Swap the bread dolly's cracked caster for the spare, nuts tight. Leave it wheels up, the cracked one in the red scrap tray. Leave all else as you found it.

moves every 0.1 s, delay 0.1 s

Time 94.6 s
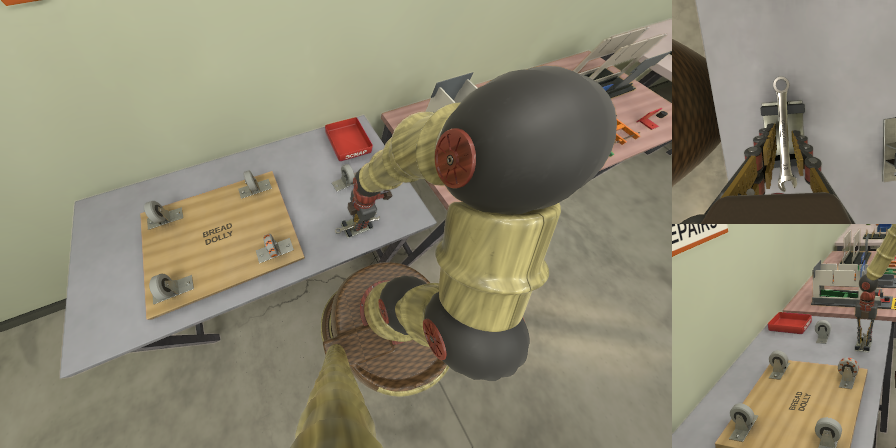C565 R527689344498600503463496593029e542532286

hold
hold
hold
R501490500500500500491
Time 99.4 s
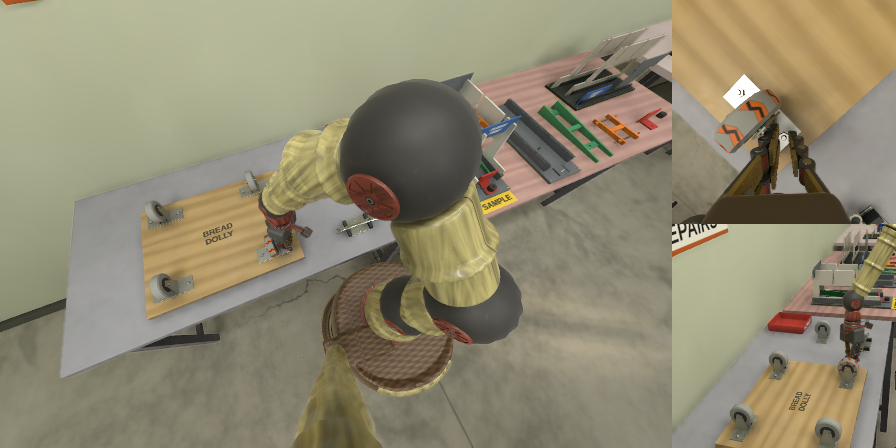C565 R464685322492600497533505594013e521533285

hold
hold
R501498500500498500500
R501498499501486500500
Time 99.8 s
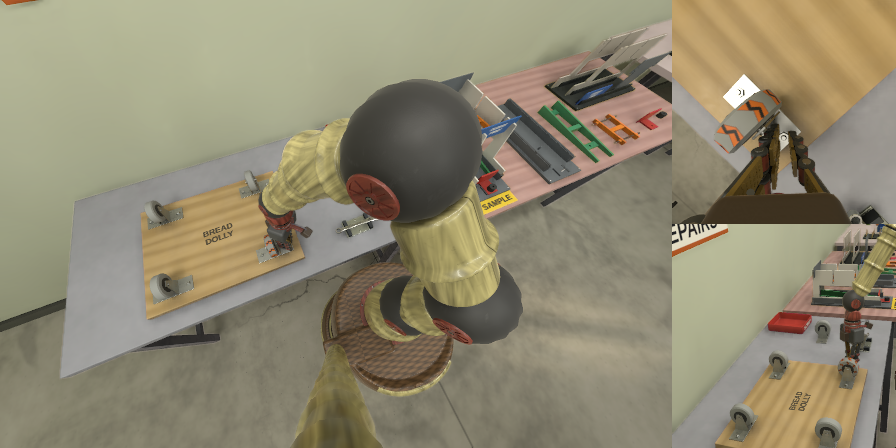C565 R464686322492600497533505594012e521533285

R501498499502472501500
R501498499504457501500
R501498499505447502500
R501498499506442502500
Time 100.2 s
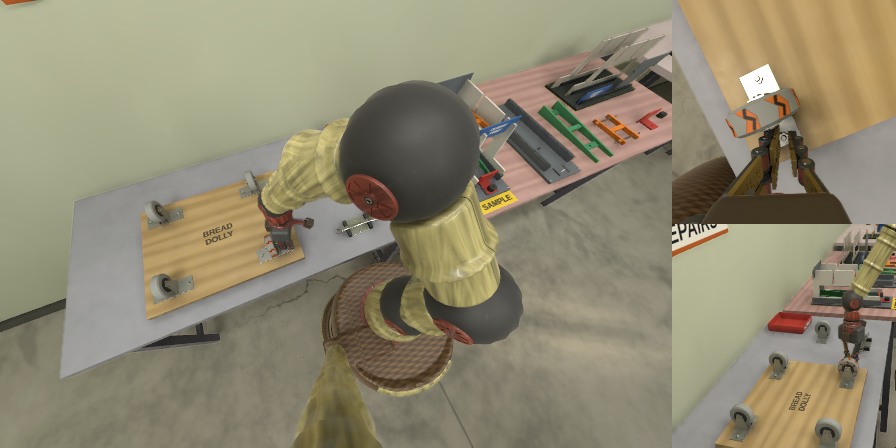C565 R464685322493600496488503599012e521534285

R501498499506441503500
R501498499506441502500
R501499499506441502500
R501499499506441503500
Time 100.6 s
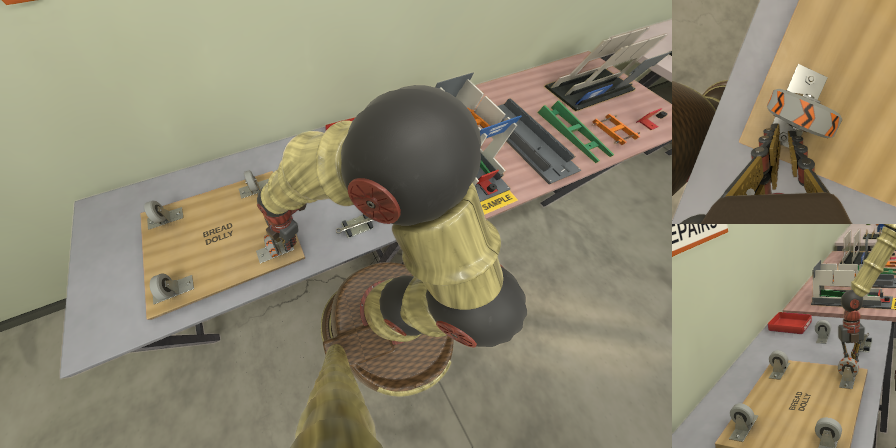C565 R463685322493600496417496556012e522534285

R501499499505443503500
R501499499504451503500
R501499499504462502510
R501499499503478502508
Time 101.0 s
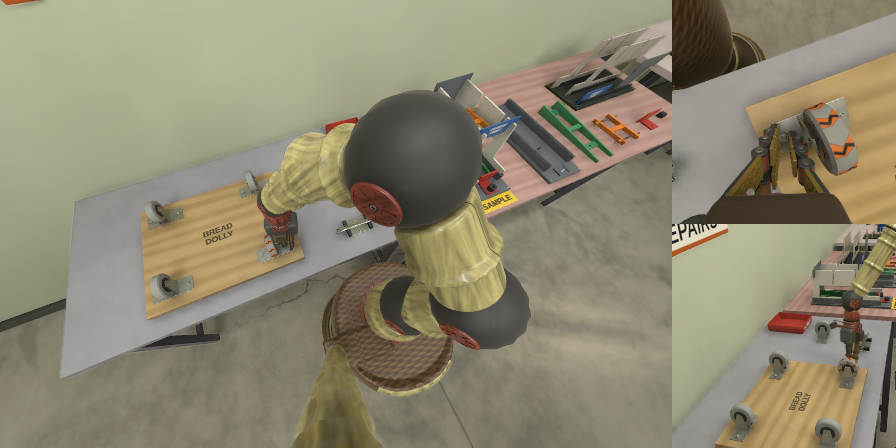C565 R463685322493600496402492484012e522535285

hold
hold
hold
hold
hold
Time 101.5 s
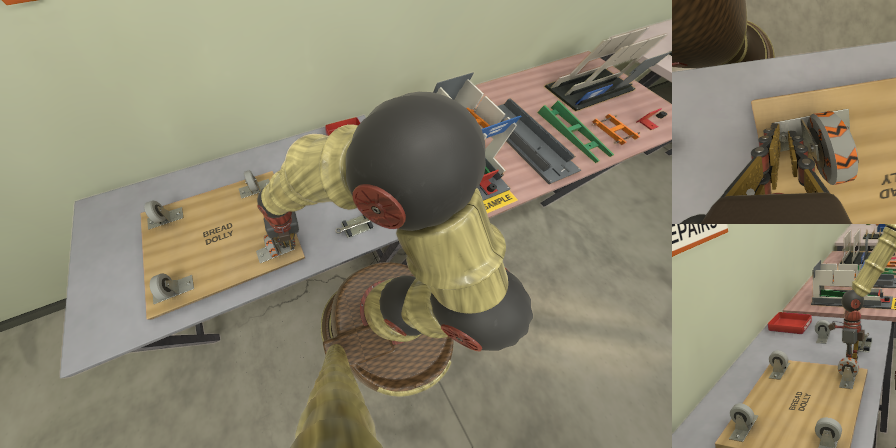C565 R463685322492600497404492472012e522535284

hold
hold
hold
R503499500
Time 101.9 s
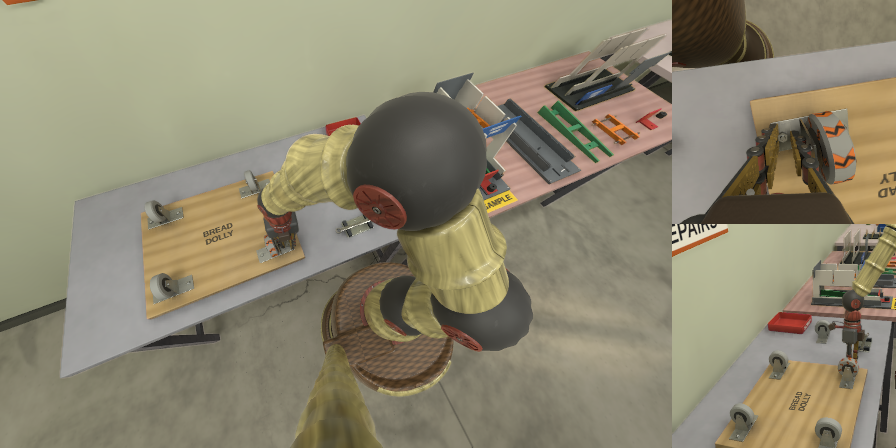C565 R463685322492600497404491472020e523535284

R502495500499504500500
R502491500499512499500
R502490500497532499500
R502491499496550499500
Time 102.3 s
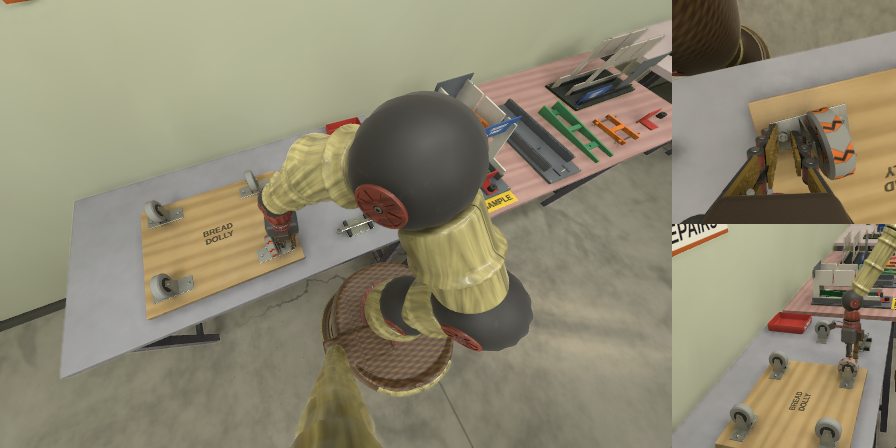C565 R464684322492600497402492484020e524535284

R503496498495559498500
R501499499495560498500
R499499500495561498500
R500499500495561499500
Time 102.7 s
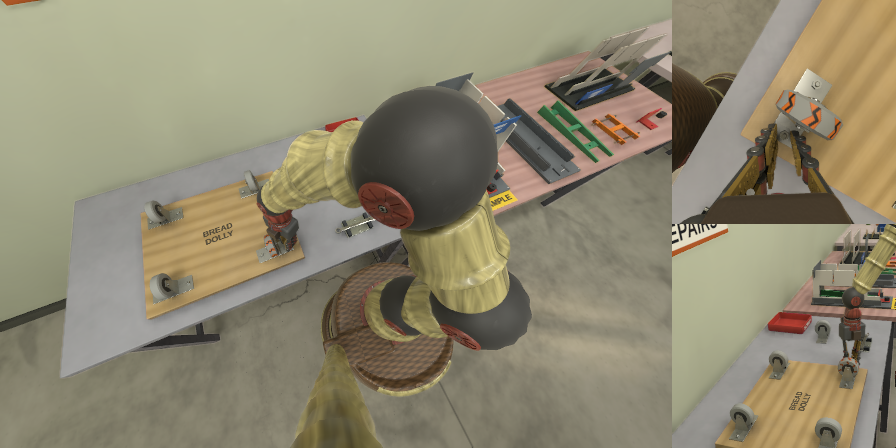C565 R463683322492600497422496563020e523534284

R502498500495561499500
R504498500495561499500
R503498500494561498500
R502499500494561498500
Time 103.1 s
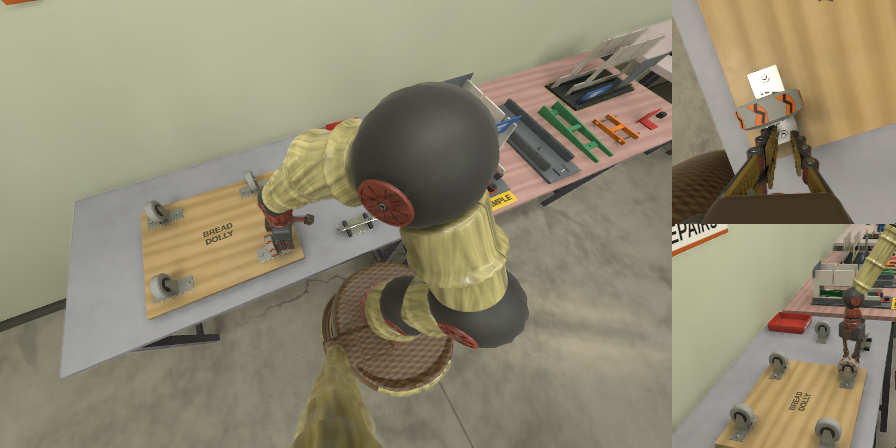C565 R464683322492600497499503600020e523533284

R501499500495561498500
R500499499495561499500
R500498499495561499500
R501498499495561499500
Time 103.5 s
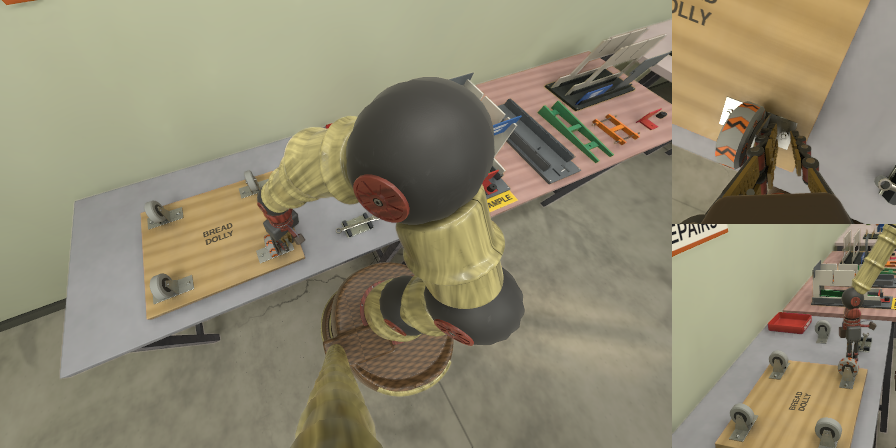C565 R464683322492600497576508564020e523532284

R502498499495560498500
R502498499494560499500
R502499499494561499500
R502499499495561499500
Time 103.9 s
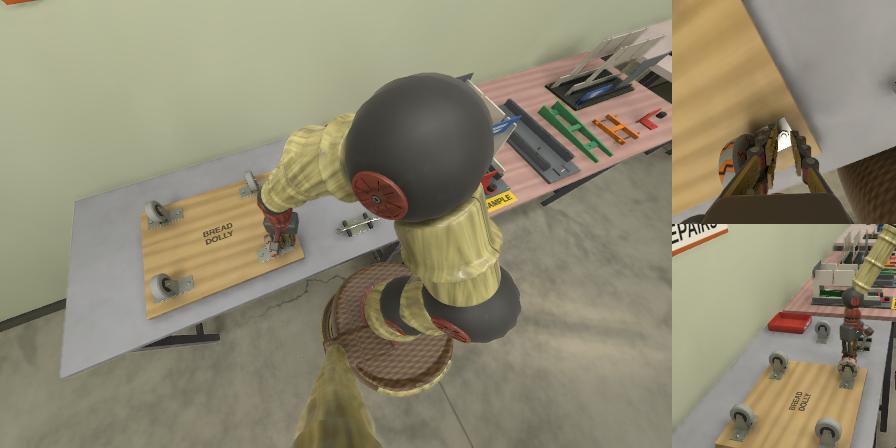C565 R464683322492600497598508483020e522532285

R500498499495561498500
R499498499495561498500
R500498499495561499500
R501499499495560499500
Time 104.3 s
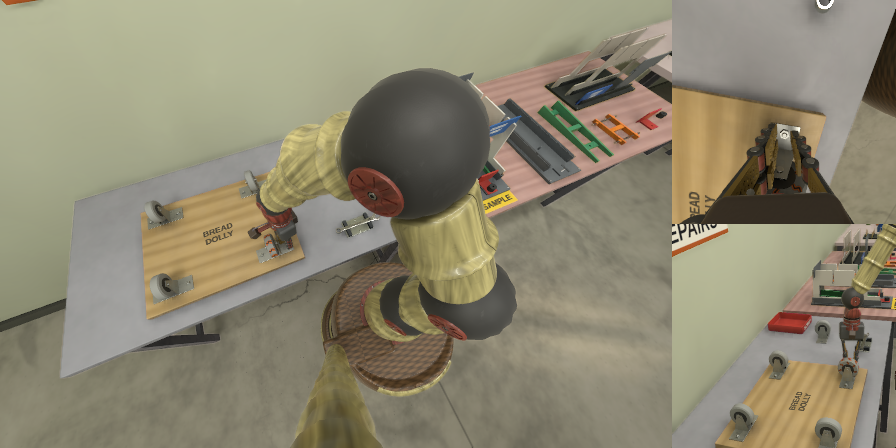C565 R463683322492600497549501413020e521531285

R502498499495554499500
R501499499496544499500
R501498500498526499500
R501498500499510500500
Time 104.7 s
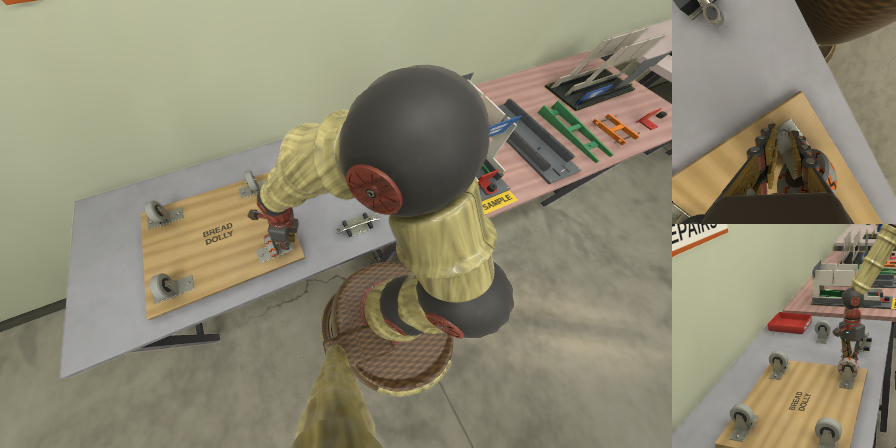C565 R463683322492600497481495402020e521531285

hold
hold
R502503499501501500500
R502508499500502500480
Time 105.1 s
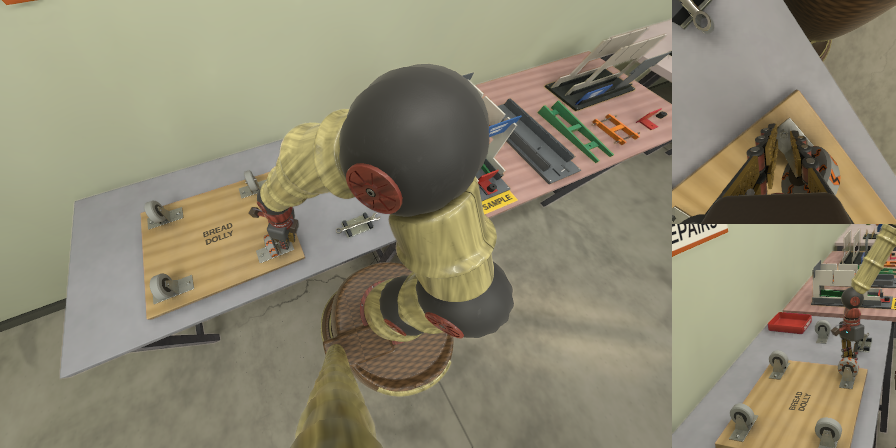C565 R464683322492600497477495403020e521531286

hold
R501501499
hold
hold
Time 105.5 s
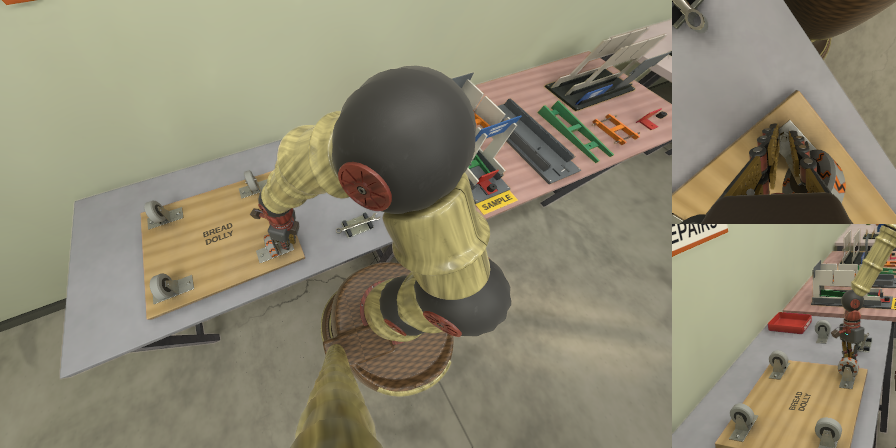C565 R464685322492600497475495403014e520532287

hold
hold
hold
R502499499501496500500
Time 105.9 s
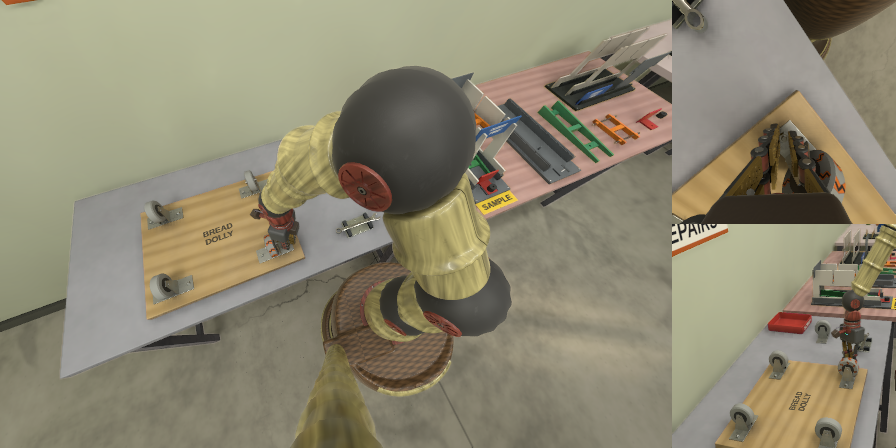C565 R464685322492600497475495403013e520532286

R501499499503477500500
R502499499504455501500
R502499499505442502500
R502499499505439502500
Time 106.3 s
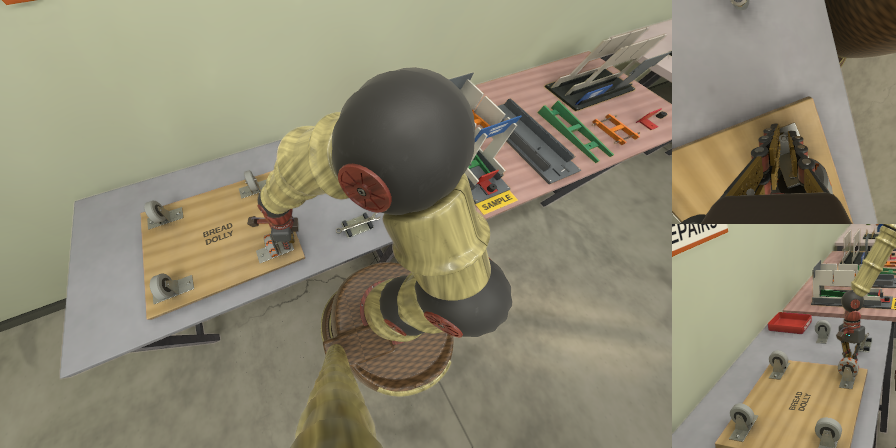C565 R464685322493600496518498402012e520532286

R502499499506439502500
R502499499506439502500
R502499499506439503500
R502499499506439502500
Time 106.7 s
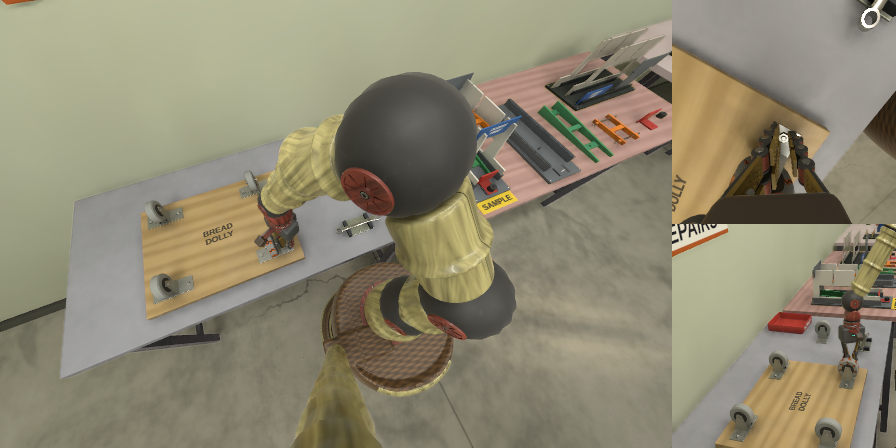C565 R464685322493600497587505451012e520533286

R501499499505439502500
R501499499505439502500
R502499499505439502500
R502499499506439503500
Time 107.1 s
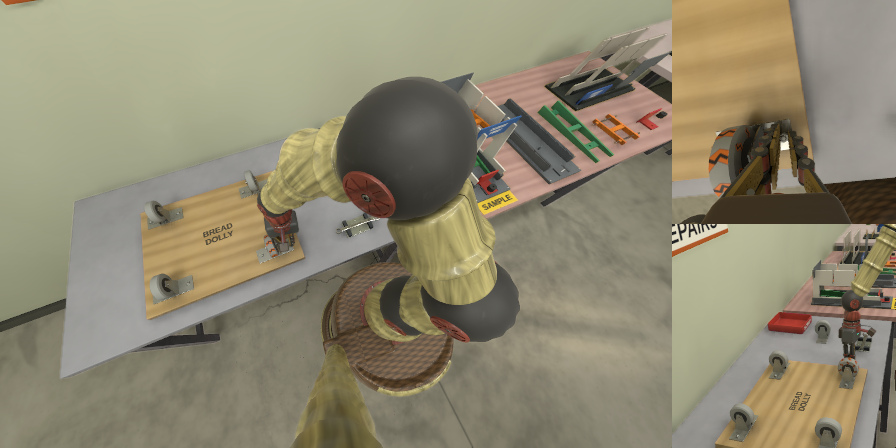C565 R464685322493600496593508535012e520533286

R502499499506439503500
R502499499506439502500
R502499499506439502500
R502499499506439502500
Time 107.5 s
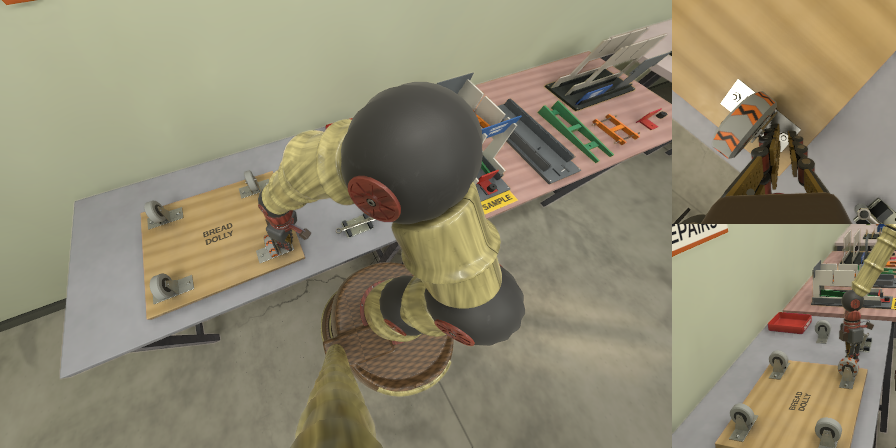C565 R464685322492600497532506595012e522534285

R502499499506439502500
R502499499506439501500
R502499499506439501500
R502499499506439502500
